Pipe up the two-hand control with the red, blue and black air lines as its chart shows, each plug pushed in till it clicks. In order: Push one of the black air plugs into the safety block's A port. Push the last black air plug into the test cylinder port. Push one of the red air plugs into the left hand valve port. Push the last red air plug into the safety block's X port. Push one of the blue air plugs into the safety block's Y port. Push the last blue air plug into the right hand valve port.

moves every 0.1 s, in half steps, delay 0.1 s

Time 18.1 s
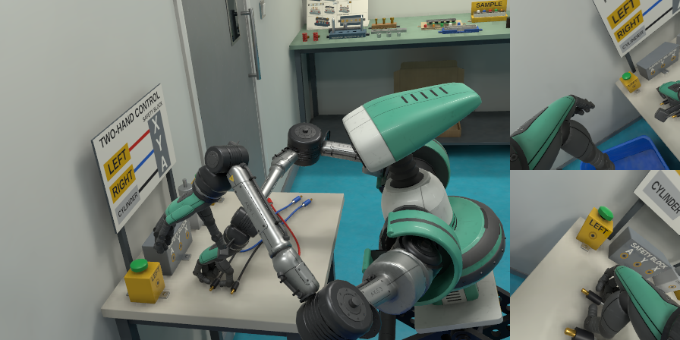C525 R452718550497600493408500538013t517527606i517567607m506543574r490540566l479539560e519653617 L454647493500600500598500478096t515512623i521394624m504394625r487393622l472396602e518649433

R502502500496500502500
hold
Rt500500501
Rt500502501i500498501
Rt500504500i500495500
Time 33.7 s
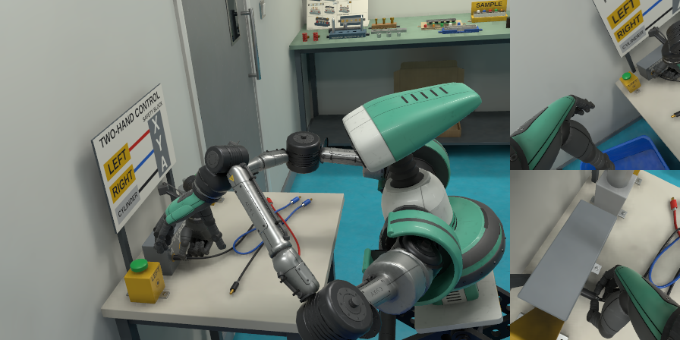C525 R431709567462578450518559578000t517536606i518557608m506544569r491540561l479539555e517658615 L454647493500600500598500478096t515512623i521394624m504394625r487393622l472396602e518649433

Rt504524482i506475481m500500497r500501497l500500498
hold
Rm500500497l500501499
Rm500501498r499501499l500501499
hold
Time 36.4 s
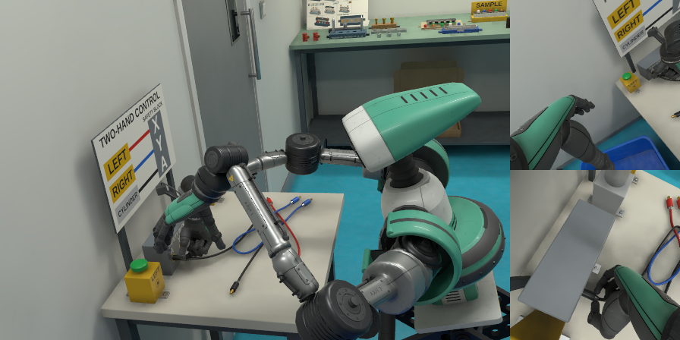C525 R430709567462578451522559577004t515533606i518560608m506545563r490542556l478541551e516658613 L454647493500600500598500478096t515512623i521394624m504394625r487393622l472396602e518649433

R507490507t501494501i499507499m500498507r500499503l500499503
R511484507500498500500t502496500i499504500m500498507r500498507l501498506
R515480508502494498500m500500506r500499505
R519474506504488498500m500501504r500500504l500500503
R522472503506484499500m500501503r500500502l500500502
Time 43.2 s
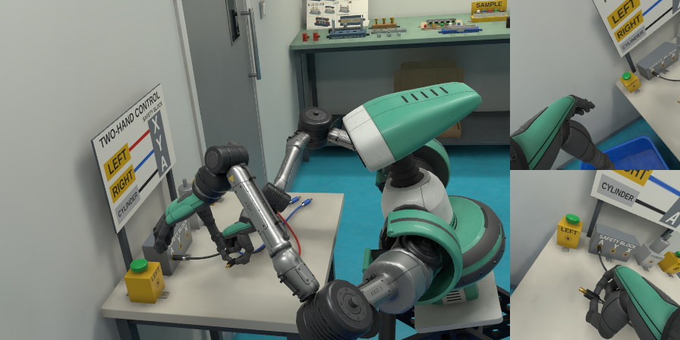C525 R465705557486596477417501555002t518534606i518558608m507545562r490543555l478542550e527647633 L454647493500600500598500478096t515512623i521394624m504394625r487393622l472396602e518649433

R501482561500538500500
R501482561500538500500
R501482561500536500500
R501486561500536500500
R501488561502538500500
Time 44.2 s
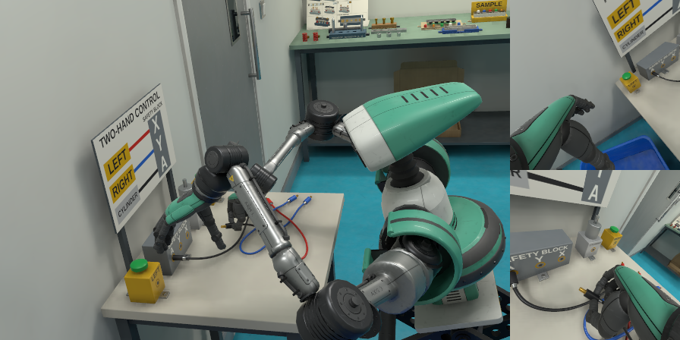C525 R464699591474596491471501596002t518534606i518557608m507545562r490543556l478543550e533646640 L454647493500600500598500478096t515512623i521394624m504394625r487393622l472396602e518648433

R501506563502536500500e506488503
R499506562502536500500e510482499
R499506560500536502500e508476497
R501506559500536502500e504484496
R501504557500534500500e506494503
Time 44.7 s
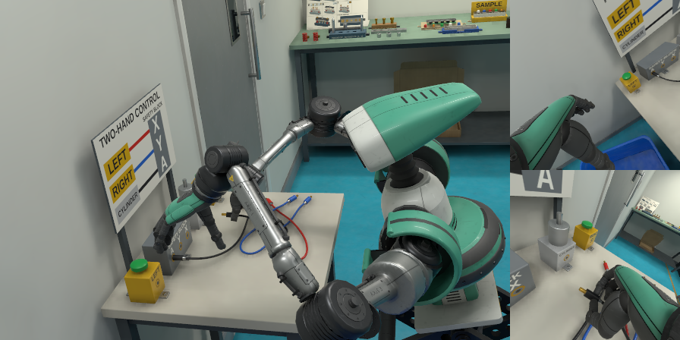C525 R463701608472596501505500600002t518534606i518557608m507545562r490543556l478543550e535643641 L454647493500600500598500478096t515512623i521394624m504394625r487393622l472396602e518649433

R500506548500528498500e500504502
R498502538502522500500
R501502526502516500500
R502502514502510500500t501514492i504485489l501499500
R501500506t501511494i503487492
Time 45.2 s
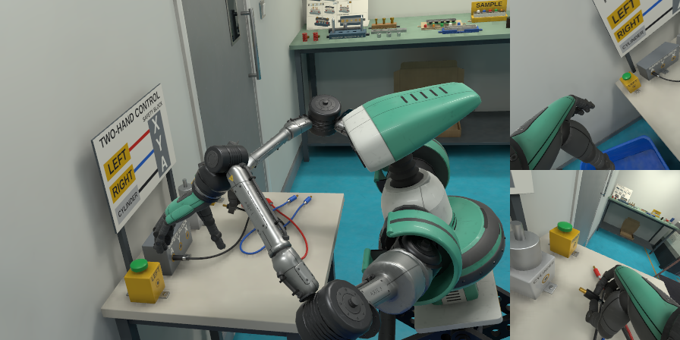C525 R463702620473596508529500596002t519534606i518557608m507545562r490543556l478543550e535643641 L454647493500600500598500478096t515512623i521394624m504394625r487393622l472396602e518649433

R500500502
R500500502500500500500
hold
hold
hold
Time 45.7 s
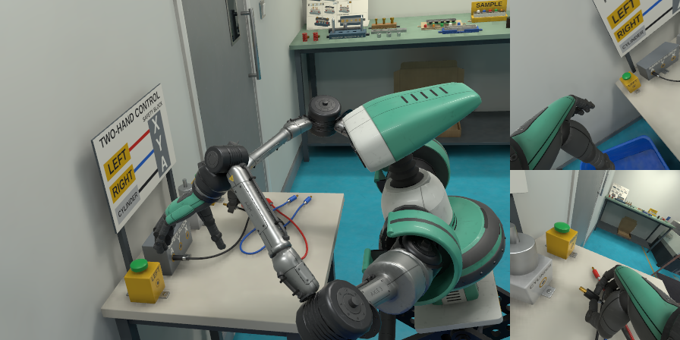C525 R463703621473596509531500595002t519534606i518557608m507545562r490543556l478542550e535643641 L454647493500600500598500478096t515512623i521394624m504394625r487393622l472396602e518649433

R490500503498498496500
R477502507495498491500
R458508511493496487500t500513493i503486491
R446514516494494485500t500516491i504484488
R448522516496496485500t500518489i504481486
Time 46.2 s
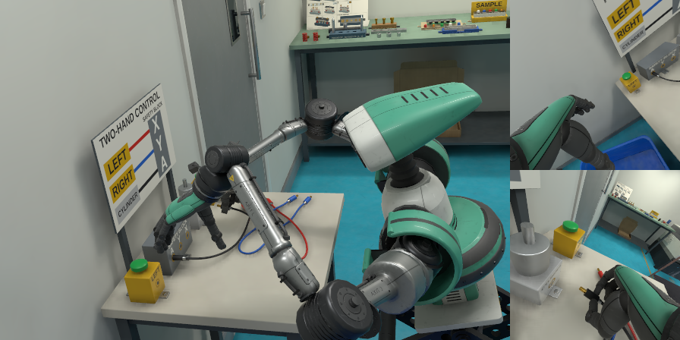C525 R457704622480598505529501596002t519534606i518557608m507545562r490543556l478542550e532644639 L454647493500600500598500478096t515512623i521394624m504394625r487393622l472396602e518649433

R456524513497498492500t501521487i505479484
R471520509498498496500t502523485i506477482
R483512504t503525483i506476480
R494506501t502524484i506477481
Rt501520488i505480485m500500499r500500499l500501499
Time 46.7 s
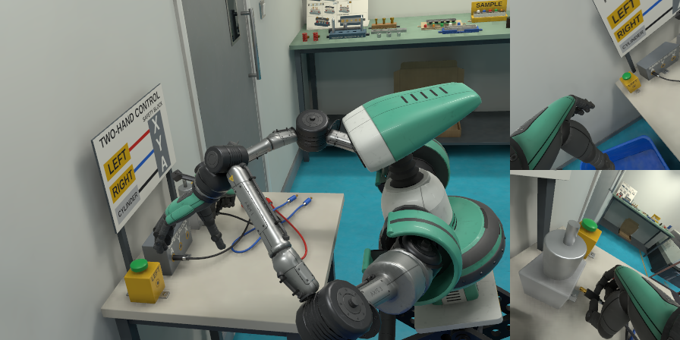C525 R448709624487599503527501596001t519535606i518557608m507545562r490543556l478542550e526649631 L454647493500600500598500478096t515512623i521394624m504394625r487393622l472396602e518649433

R502500500500500502500t500515491i504483488m500501498r500501498
Rt500511494i503487491
R500498500i503487492m500500501r499500500
Rl500500501
R500498500
hold
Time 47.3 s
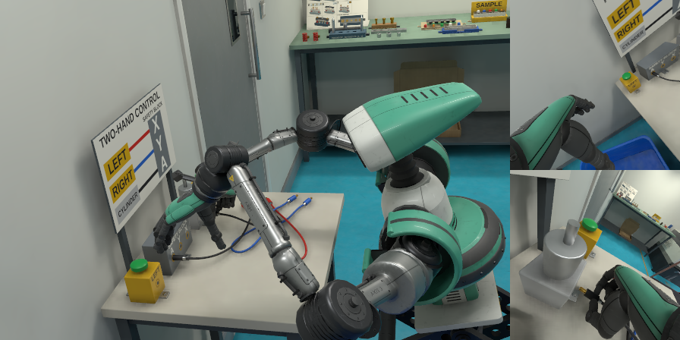C525 R448709625486599503527501596002t519534606i518557608m507546562r489544555l478543550e526649631 L454647493500600500598500478096t515512623i521394624m504394625r487393622l472396602e518649433

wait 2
R498498502500498498500
R496498502
R492498501498498496500
R490498503
R490498503500498498500
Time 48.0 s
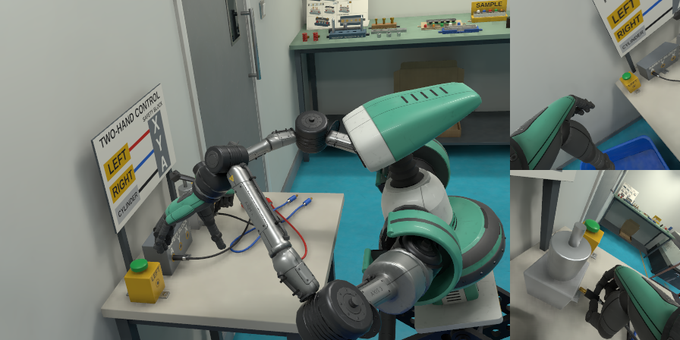C525 R447709625489599502526501597002t519534606i518557608m507546562r489544555l477543550e525650630 L454647493500600500598500478096t515512623i521394624m504394625r487393622l472396602e518649433

R492498503
R491498505500496500500
R491498505
R494500503500496500500
R494500503t500513493i503486490m500499501r500500501l501499501
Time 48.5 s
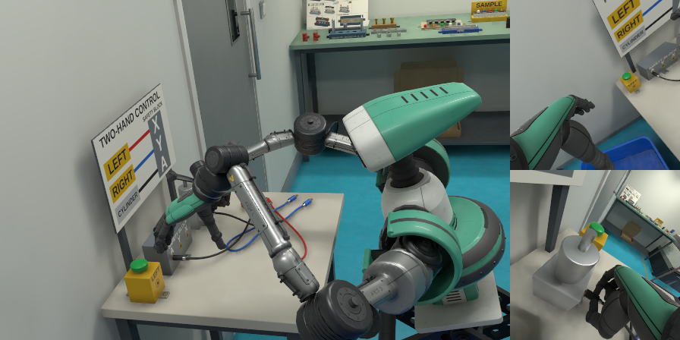C525 R445709626489599502524501597002t518534606i518557608m507546562r489544555l477543550e524650628 L454647493500600500598500478096t515512623i521394624m504394625r487393622l472396602e518649433

R496500504500498502500t501515491i504483488
Rt501518490i504481486
Rt502521488i505479484
Rt502523485i505477481
Rt503525483i506475479
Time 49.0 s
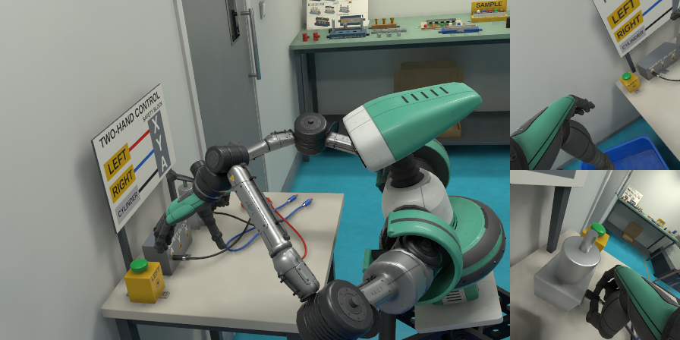C525 R444709626488599502522501597001t518534606i518557608m507545563r489543556l478542551e524651629 L455647493500600500598500478096t515512623i521394624m504394625r487393622l472396602e518649433

R496498502
R494498503
R489500505
R485500504
R483500504
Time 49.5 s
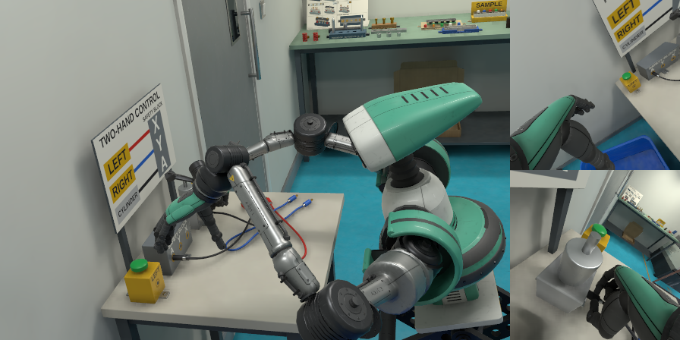C525 R443709626489599501522501597001t517535606i518558608m507545563r489543556l478542551e524651628 L455647493500600500598500478096t515512623i521394624m504394625r487393622l472396602e518649433

R481500506
R479500506
R479500506
hold
hold
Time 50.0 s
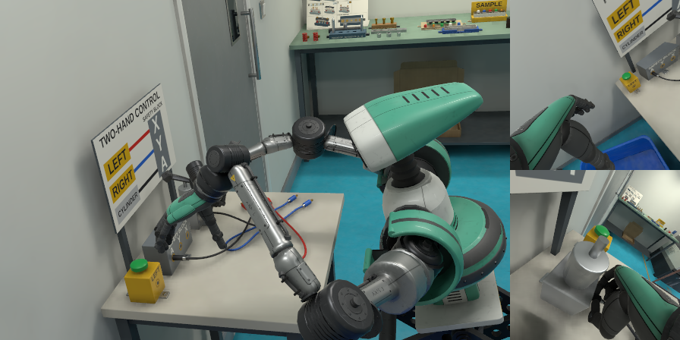C525 R441709627489599502523501597001t515535605i518558608m507545563r489543556l478542551e522652625 L455647493500600500598500478096t515512623i521394624m504394625r487393622l472396602e518649433

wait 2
Lm500501500
Li498500500m500515500r500508501l500501501
Li496500500m500547485r500538496l502520507
Li495500500m501554465r502562471l505552498
Lm502539454r502551451l507561471
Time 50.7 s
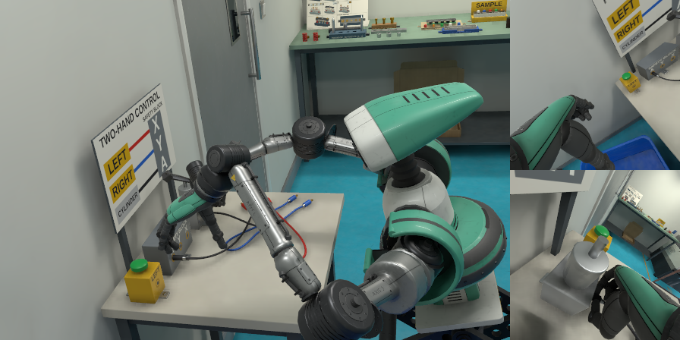C525 R441709627488599502523501597001t515535605i518558608m507545563r489543556l478542551e522652625 L455646493500600500598500478085t515512623i518395624m504430617r487422620l473410608e518649433

Li498500500m502516466r503523453l505538452
Ll502511465
Ll500499484
Lr500500498
R490498503t503514492i503486491 Lt500495501i500505501r500500499l500500497
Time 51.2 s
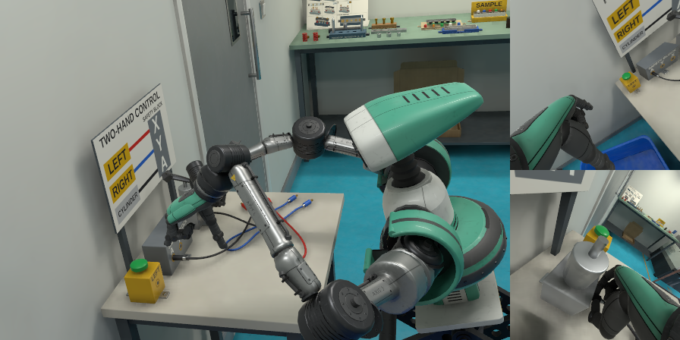C525 R441709627488599502523501597001t515535605i518558608m507545563r489543556l478542551e522652625 L455646493500600500598500478072t515512623i515394624m506457575r490460567l479461562e518649433

R496500502t501500500i500499500 Lt500489502i500511502
R498500502t500499500i500501500 Lt500488501i500512501
R498500502500498498500t500498500i500501500 Lt500489499i500513494
Rt500498499i500501499 Lt500490493i500511489
R502500500t500497500i500502499 Lt500489487i501511483
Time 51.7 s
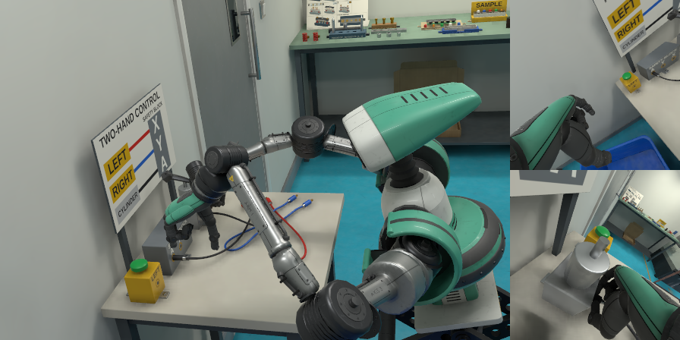C525 R441709627488599502522501598004t515533606i518560609m507545563r489543556l478542551e522652626 L454647493500600500598500478047t515497624i515413622m506457575r490460566l478461560e518649433

R502498498t501492500i499508499m500499504r500498503l501498502 Lt501490484i501510488
R502492500t502492501i499507500m500498507r500499503l500499503 Lt501490488i501511494
R506484499t502497501i499504500m500499507r500498506l501498506 Lt501488494i501510499
R515476496500498502500m500500506r500499504 Lt501490498i501505500
R527468493502496504500m500501504r500500504l500500503 Lt500497500i500504500
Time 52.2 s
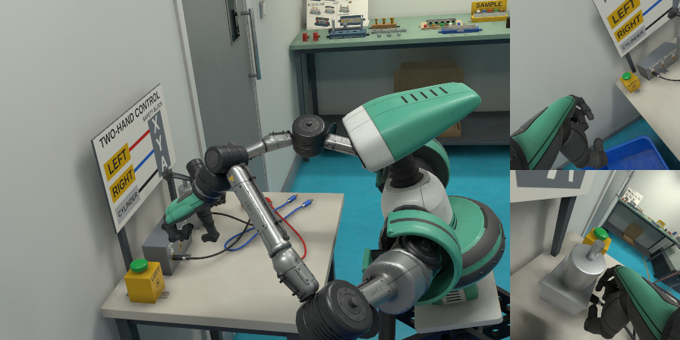C525 R442707626489599502522501598014t516526606i517568608m507543570r490541561l478539556e523651626 L454647493500600500598500478020t517478607i517430608m506457575r490460566l478461560e518649433

R543460491501492506500r500500502l500500502 Li500502500
R558458487501490508500m500500502r500500502 Lt500501500
R569458482501486510500 Lt500497500
R571464480501484510500r500500501l501500501 Lt500498499i500502499r500500499
R565470481501486510500r500499501 Lt500493498i501508497m500500498r500500497l501499498
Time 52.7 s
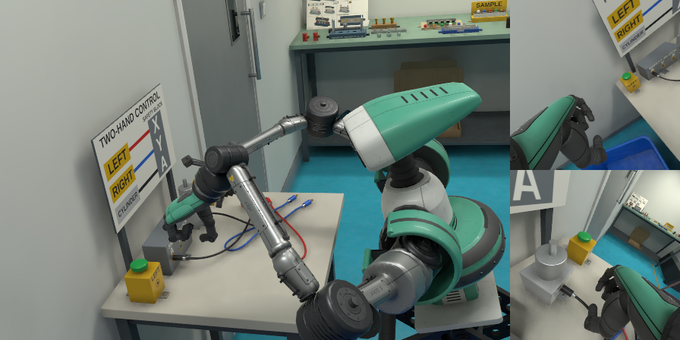C525 R455697623480598502512501599013t517527607i517568608m507543574r490541565l478539559e533643639 L454647493500600500598500478015t517475607i517433608m506457575r490460566l478461560e518649433

R550478488501490508500e541480529 Lt500499500i500501500m500499500r499500500l501500500
R533484492502494504500r500499501 Lt500500501i499497501r500500501l500500501
R519492494500496502500 Lm500500501
hold
hold
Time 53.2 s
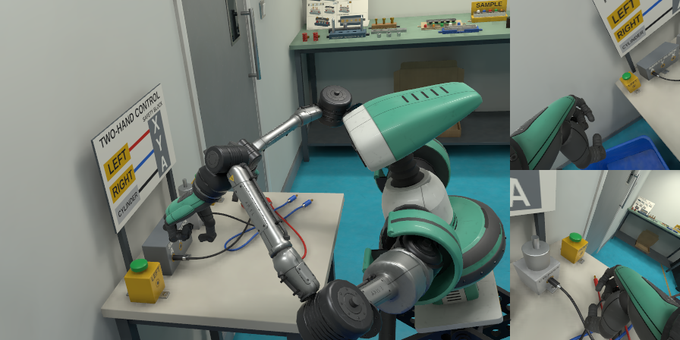C525 R465692621474597501505500600013t517527607i517568608m507543574r490540566l479539560e543638647 L454647493500600500598500478014t517473607i517433607m506456574r490460566l478461560e518648433

hold
R500498500 B500498500
B500492500
B500483500
B500473500
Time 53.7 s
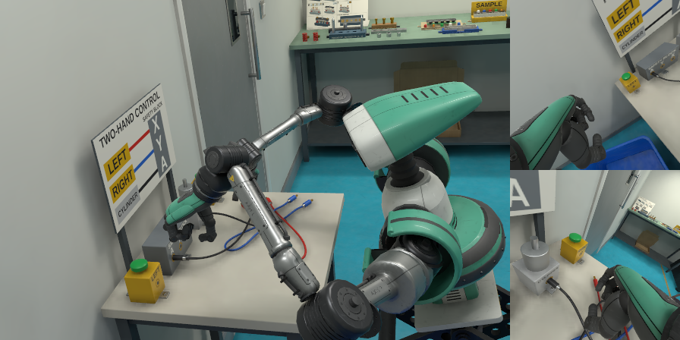C525 R465692622474597501505500600013t517527607i517567608m507543574r490540566l479539560e544638648 L455647494500600500598500478014t517473607i517433608m506457574r490460566l478461560e518648434

B500464500
B501456500
B501449500
B501443500
B500439500
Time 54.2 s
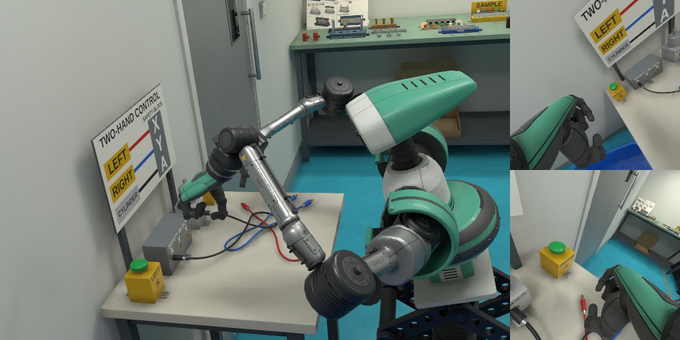C525 R470692645474597501505500600013t517527607i517568608m507543574r490540566l479539560e548638668 L460647517500600500598500478014t517473607i517433608m506457574r490460566l478461560e523648454

B500435500
B500433500
B501431500
B501432500
B501433500
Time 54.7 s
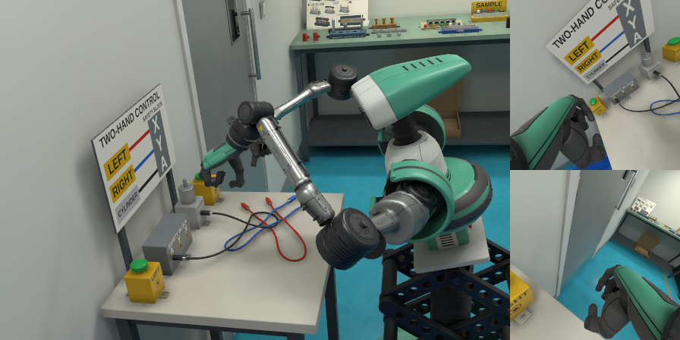C525 R478692680474597501505500600013t517527607i517568608m507543574r490540566l479539560e556638702 L468647552500600500598500478014t517473607i517433608m507457574r490460566l478461560e531648488

B500436500
B500440500
B500446500
B501453500
B501460500
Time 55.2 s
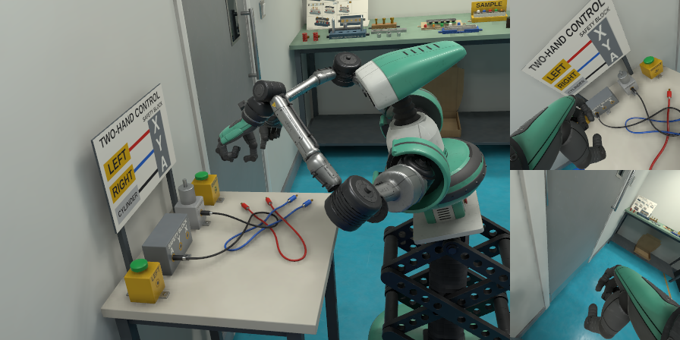C525 R486692712474597500505501600013t517527607i517568608m507543574r490540566l479539560e564638735 L475647584500600499598500478014t517473607i517433608m506457574r490460566l478461560e538648520

B501468500
B500476500
B500485500
hold
hold
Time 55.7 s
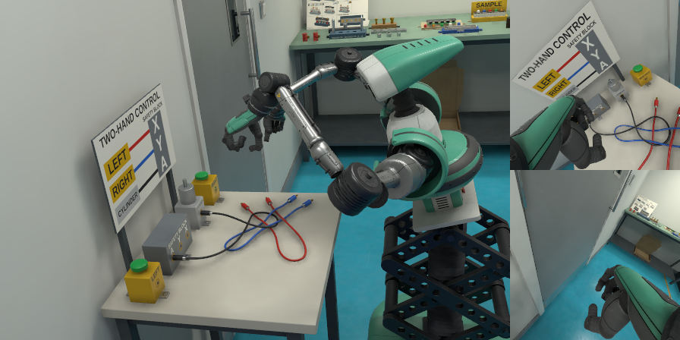C525 R489692725474597500505501600013t517527607i517568608m507543574r490540566l479539560e567638750 L478647597500600499598500478014t517473607i517433608m506457574r490460566l478461560e541648536

hold
hold
R502500502
hold
hold
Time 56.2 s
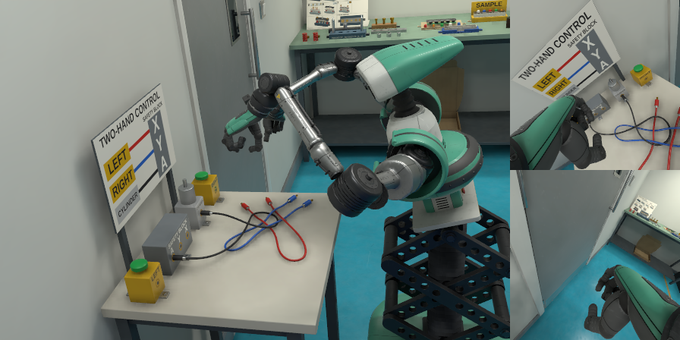C525 R488692724474597501505501600013t517527607i517568608m507543574r490540566l479539560e567638750 L478647597500600500598500478014t517473607i517433608m506457574r490460566l478461560e541648536

hold
L500506504502498500500
L501514512502494500500
L499524522502490498500
L496536530504484498500
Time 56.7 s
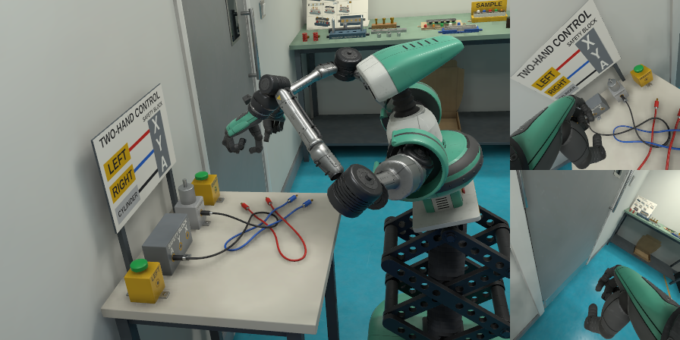C525 R488692724474597501505500600013t517527607i517568608m507543574r490540566l479539560e567638750 L478649598500600501598500481014t517473607i517433608m506457574r490460566l478461560e541649536

L495550542508478499500
L494560552510474499500
L493568558510472499500
L495574562510470499500
L494576564512468501500e475506523
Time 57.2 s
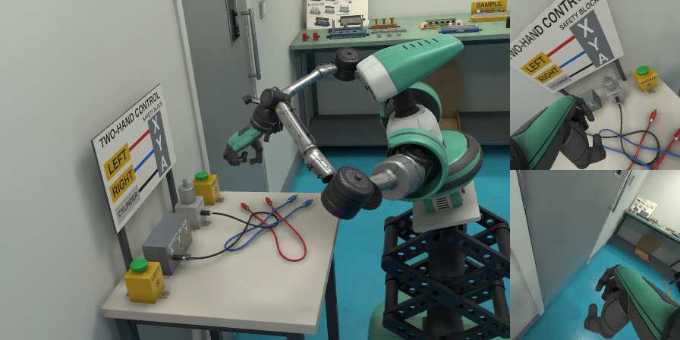C525 R488692724474597501505500600013t517527607i517568608m507543574r490540566l479539560e567638750 L476664611500600508600500503014t517473607i517433608m506457574r490460566l478461560e537651538

L492576564512468501500e470502529
L493574562512468501500
L495572562512470503500
L497572560512470503500
L495566556510472503500
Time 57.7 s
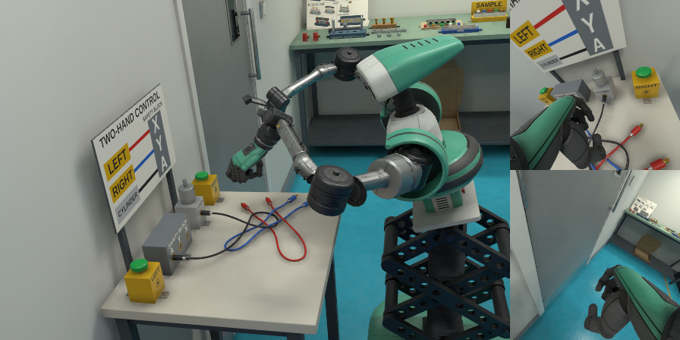C525 R488692724474597501505500600013t517527607i517568608m507543574r490540566l479539560e567638750 L473685628494598518595500531014t517473607i517433608m506457574r490460566l478461560e529653547

L495554546508476503500
L498542536506482503500
L499530524506488503500
L500518516504492500500e492500515
hold
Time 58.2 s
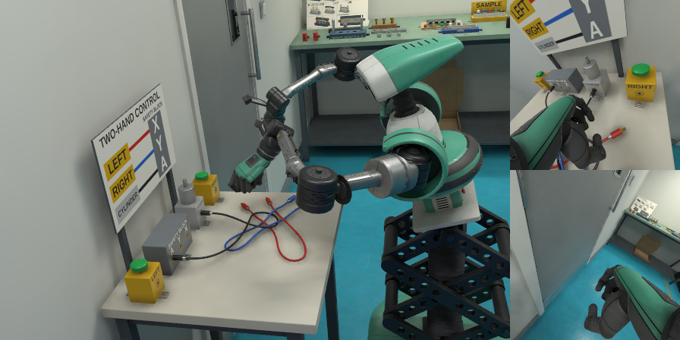C525 R488692724474597501505500600013t517527607i517568608m507543574r490540566l479539560e567638750 L472697639488597522588500548014t517473607i517433608m506457574r490460566l478461560e521657557

L500500502
hold
hold
L498506504496500500500
L495514509490498497500
L490530519487498494500
